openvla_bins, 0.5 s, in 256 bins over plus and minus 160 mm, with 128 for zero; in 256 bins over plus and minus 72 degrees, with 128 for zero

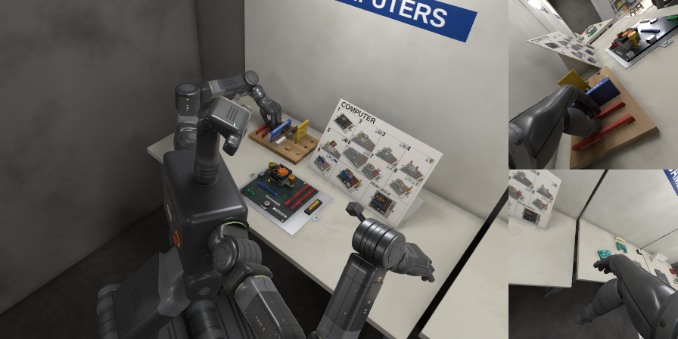R 310 235 880, -1 72 69, 93 -25 27, 96, tips 15 -12 123, 21 106 124, 4 106 125, -13 107 122, -28 104 102. L 76 -184 1741, 17 82 55, -73 -27 63, 5, tips 15 -36 125, 24 -55 126, 7 -56 126, -10 -40 66, -21 -39 60. Base. Camera 1110, 1 -72 -69

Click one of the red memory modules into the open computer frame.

128 128 128 128 128 128 255 128 128 128 128 128 128 128 128 128 128 128 128 128 128 128 128 128 128 128 128 128 0 134 89 102 123 145 118 126 148 116 128 128 124 128 128 124 128 128 128
